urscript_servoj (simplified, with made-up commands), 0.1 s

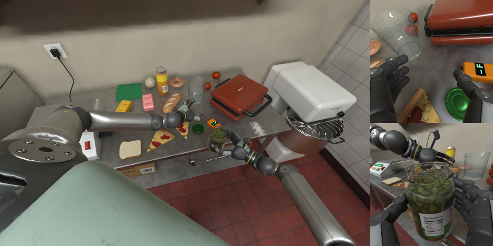R joints 33 17 -52 60 -39 35 106, 562 105 887, 15 99 -3, 99 -15 0, 76, tips 0 -48 145, 23 45 147, 0 46 146, -23 46 146. L joints 37 55 -74 96 11 -33 147, 679 293 880, 87 -7 -49, -20 -95 -22, 83, tips 0 51 145, 23 -50 146, 0 -50 147, -23 -50 147. Torso joints 803. Camera 123 40 1523, 54 31 -78, 50 -87 0
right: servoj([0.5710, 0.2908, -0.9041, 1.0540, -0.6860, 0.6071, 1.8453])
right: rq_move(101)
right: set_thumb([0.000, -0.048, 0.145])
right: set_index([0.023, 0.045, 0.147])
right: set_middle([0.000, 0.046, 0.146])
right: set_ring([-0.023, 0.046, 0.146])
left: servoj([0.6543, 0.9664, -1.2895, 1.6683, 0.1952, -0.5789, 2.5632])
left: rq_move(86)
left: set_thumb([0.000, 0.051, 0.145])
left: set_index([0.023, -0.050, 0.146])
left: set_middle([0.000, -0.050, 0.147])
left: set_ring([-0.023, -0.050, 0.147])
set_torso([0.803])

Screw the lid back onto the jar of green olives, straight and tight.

right: servoj([0.5682, 0.2949, -0.8996, 1.0664, -0.6859, 0.6023, 1.8497])
right: rq_move(130)
right: set_thumb([0.000, -0.012, 0.137])
right: set_index([0.023, 0.025, 0.145])
right: set_middle([0.000, 0.026, 0.144])
right: set_ring([-0.023, 0.026, 0.144])
left: servoj([0.7865, 0.9988, -1.2851, 1.6834, -0.2136, -0.5414, 2.6819])
left: rq_move(85)
left: set_thumb([0.000, 0.052, 0.145])
